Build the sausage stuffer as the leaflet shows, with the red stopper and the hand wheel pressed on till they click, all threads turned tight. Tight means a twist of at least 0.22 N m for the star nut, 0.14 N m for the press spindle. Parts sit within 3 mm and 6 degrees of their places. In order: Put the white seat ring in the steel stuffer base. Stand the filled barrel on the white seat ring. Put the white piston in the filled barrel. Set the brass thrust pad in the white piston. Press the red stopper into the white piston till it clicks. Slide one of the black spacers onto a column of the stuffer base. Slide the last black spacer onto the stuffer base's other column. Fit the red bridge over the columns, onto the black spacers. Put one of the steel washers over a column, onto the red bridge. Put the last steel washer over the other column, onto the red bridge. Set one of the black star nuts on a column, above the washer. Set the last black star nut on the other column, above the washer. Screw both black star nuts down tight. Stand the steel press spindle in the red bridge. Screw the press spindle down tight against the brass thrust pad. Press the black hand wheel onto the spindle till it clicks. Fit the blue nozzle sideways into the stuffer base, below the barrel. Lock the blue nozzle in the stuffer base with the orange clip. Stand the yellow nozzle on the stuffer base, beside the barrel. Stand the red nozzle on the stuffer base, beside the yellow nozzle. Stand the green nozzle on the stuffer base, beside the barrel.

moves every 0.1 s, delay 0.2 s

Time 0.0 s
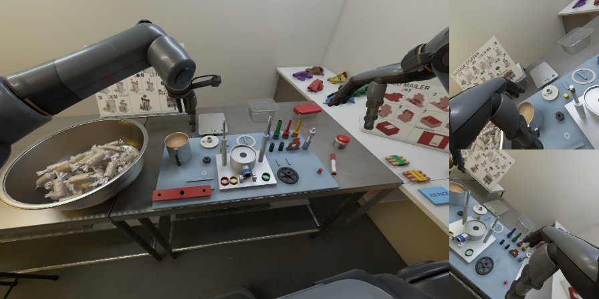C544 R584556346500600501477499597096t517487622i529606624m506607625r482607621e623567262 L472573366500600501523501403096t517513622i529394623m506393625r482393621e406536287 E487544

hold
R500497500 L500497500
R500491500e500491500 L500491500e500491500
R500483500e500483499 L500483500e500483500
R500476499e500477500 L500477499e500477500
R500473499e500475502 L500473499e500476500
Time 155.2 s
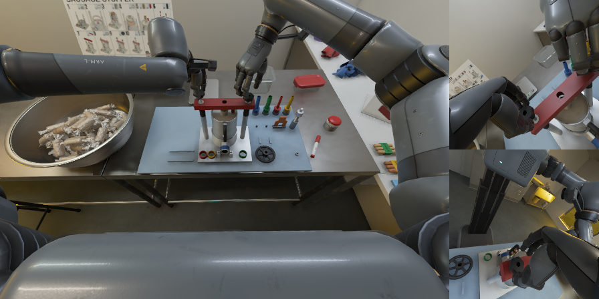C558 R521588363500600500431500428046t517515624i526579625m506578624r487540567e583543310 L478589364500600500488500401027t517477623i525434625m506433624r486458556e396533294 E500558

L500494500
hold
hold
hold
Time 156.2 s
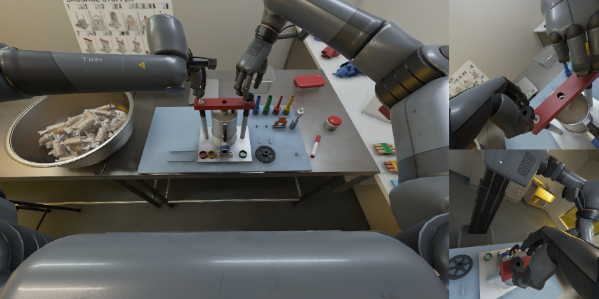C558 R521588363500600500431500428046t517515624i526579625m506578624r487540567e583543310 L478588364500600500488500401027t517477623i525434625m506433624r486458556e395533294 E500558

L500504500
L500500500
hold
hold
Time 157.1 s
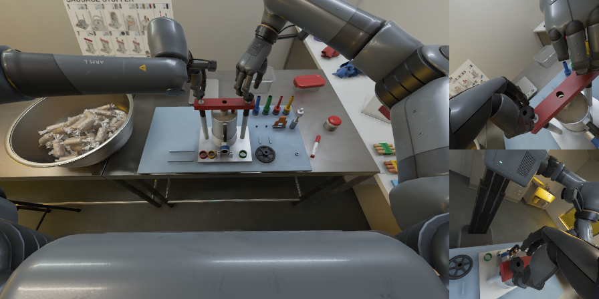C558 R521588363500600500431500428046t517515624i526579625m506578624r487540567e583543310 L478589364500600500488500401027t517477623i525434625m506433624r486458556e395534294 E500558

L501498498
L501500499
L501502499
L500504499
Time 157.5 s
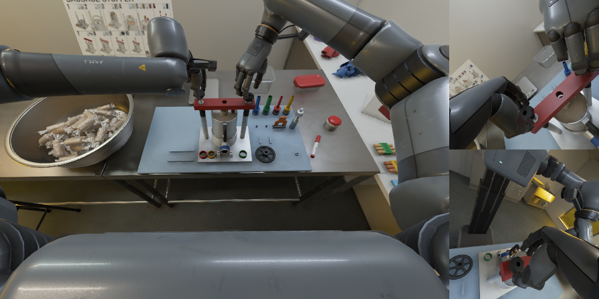C558 R521588363500600500431500428046t517515624i526579625m506578624r487540567e583543310 L479588363500600500488500401027t517477623i525434625m506433624r486458556e395533294 E500558

L500504500
L500505500
L500506500
L500506500
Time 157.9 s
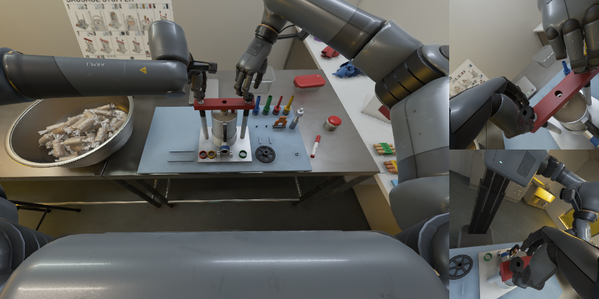C558 R521588363500600500431500428046t517515624i526579625m506578624r487540567e583543310 L479590363500600501488501401027t517477623i525434625m506433624r486458556e395534294 E500558

L500505500
L500503500
hold
L500502500
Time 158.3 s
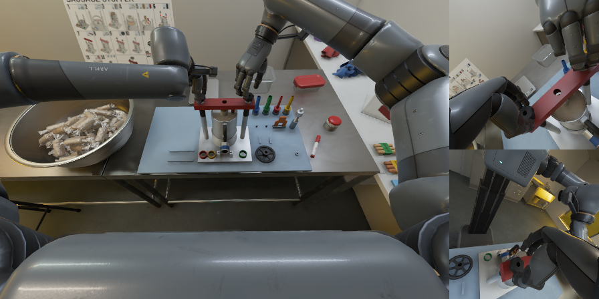C558 R521588363500600500431500428046t517515624i526579625m506578624r487540567e583543310 L479592363500600501488501401027t517477623i525434625m506433624r486458556e395535294 E500558

hold
L500500500
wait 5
R500507500
R500513500t500503500i500497500m500497500
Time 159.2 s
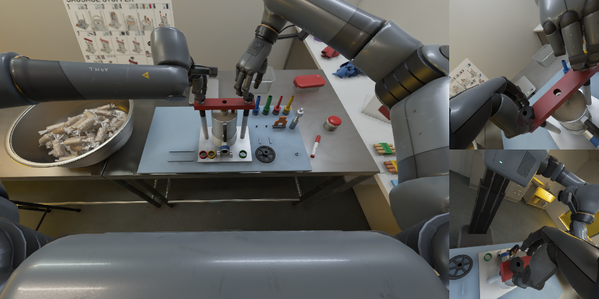C558 R521588363500600500431500428046t517515624i526579625m506578624r487540567e583543310 L479592363500600501488501401027t517477623i525434625m506433624r486458556e395535294 E500558

R500516500t500505500i500495500m500495500
R500514500t500505500m500495500
R500509500t500505500i500495500m500495500
Rt500504500i500495500m500495500
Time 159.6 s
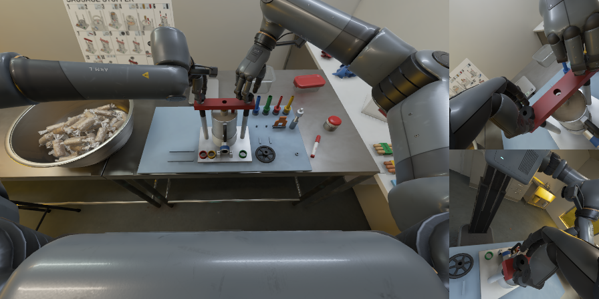C558 R521594363500600500430500428038t517519624i526574625m506574624r487540567e583546310 L479592363500600501488501401027t517477623i525434625m506433624r486458556e395535294 E500558

Rt500504500i500495500m500495500
Rt500504500i500495500m500495500
Rt500500499i500499500m500499500
Rt500506499i500498500m500497499r500500499
Rt501513497i500495499m500494498r500500497
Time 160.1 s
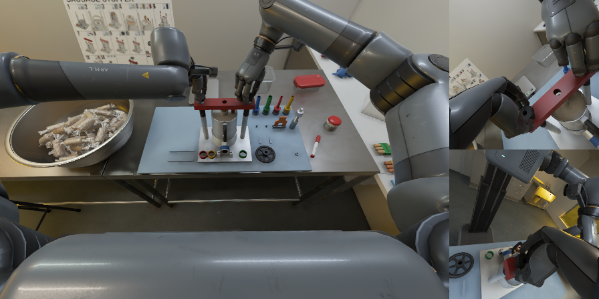C558 R521595363500600500431500428029t517523623i526570625m506569625r487540566e583546310 L479592363500600501488501401027t517477623i525434625m506433624r486458556e395535294 E500558

Rt501517496i499492498m500492497
R500499500500503500500r500500497 L500500500499502500500
R499500500500523499500t502517496i499491498m500490497r500500497 L500501500499517500500
R499500500500544499500r500500497e539495480 L500501500500533500500
R500500500500555500500m500491497r500500497 L500501500500541499500
R500500501500555500500r500500497e542486470 L499501500500542499500e495498493
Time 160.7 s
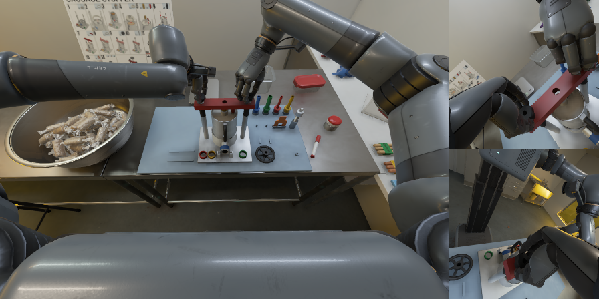C558 R521595363501600500416501445027t517524623i525569625m506568624r487540562e591545306 L479592363500600500472500404027t517478624i525434625m506433624r486458556e393535291 E500558

R500500501500552500500 L499501500500539500500
R501501501501550500500r500501497 L499501501500536500500
R501501501501547500500 L499501501500534500500
R501501501500545500500 L499501501500534500500e509506511
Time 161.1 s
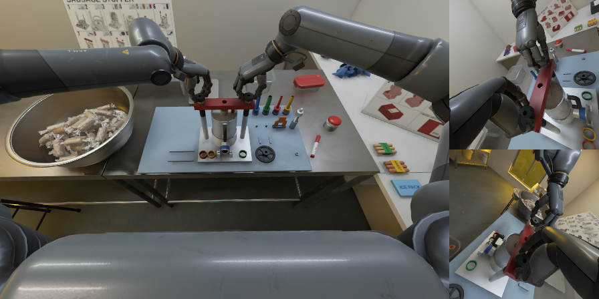C558 R521594363501600500402501521027t517524623i525569625m506568625r487540559e606539295 L479592363500600500423500436027t517477624i525434625m506433624r486458556e392534291 E500558

R501501501500544501500r500501499e507499492 L500501502500534500500
R500501501501547500500e503518499 L500501502500535501500
R500501501500550500500e495526508 L500501502500537501500
R501501502500553500500 L500501502500540501500
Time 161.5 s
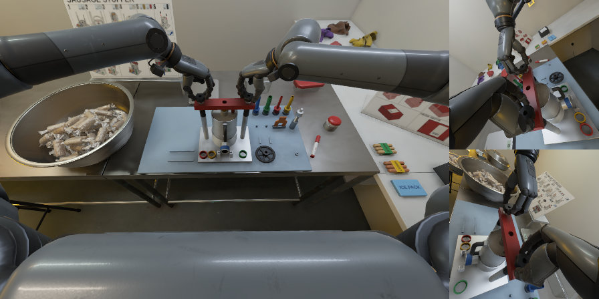C558 R521595363500600499435500576027t517525623i526569625m506569625r487542557e609540291 L479592363500600500402500480027t518477624i525434625m506433624r486458556e397538296 E500558

R501501502500556499500t501514497i499492498m500492497r500501500 L500502502500542500500t499484496i500508498m500505499
R501500501500557499500t500506499i500497499m500497499e468506530 L500502502500542500500t499493499i500503500m500502500
R501500501500554499500t500499500i500501500m500501500r500499500 L500502502500540501500t499500500i500499500m500499500e536506521
R501500501500519499500m500501500r500499500 L501502502500510502500t500501500
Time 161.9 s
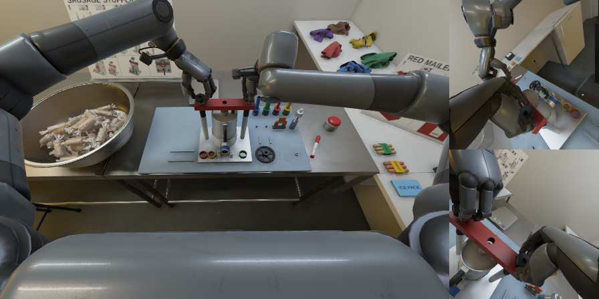C558 R520595363499600500509501600027t517525623i526569625m506569625r486543557e600546300 L479593363501600501407500538028t519477624i525433625m506433624r486458556e408544305 E500558

R501500500500476499500t500499500i500502500m500502500 L501502502500472502500t500502500i500499500m500498500e478493487
R501500498500451500500t500499500i500503500m500502500 L499501499500450501500t500502500i500499500m500497500
R501499498500445500500t500498500i500505500m500505500r500500501 L499499498500445500500t500505500i500497500m500495500r500500501
R501499499500447500500t500496500i500505500m500505500r500499505 L499500498500448500500t499506500i501493499m500493500r500501505e468481472
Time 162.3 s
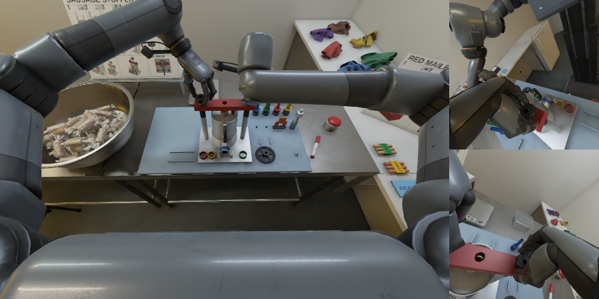C558 R520595363499600500515501599033t517521624i526571625m506571625r487542557e602545298 L479593363499600500406499533032t519480624i526430625m506432624r486458556e404541301 E500558

R500500501500452501500r500498506 L499501500500452500500t499503500e478473476
R500501502500456501500t500498500r500498506e507485491 L499500501500456500500t499500500i500497500r500501505
R501500501500457501500r500500505 L500500500500458500500t499498500r500501505
R501499501500458501500 L501500499501459500500r500501505
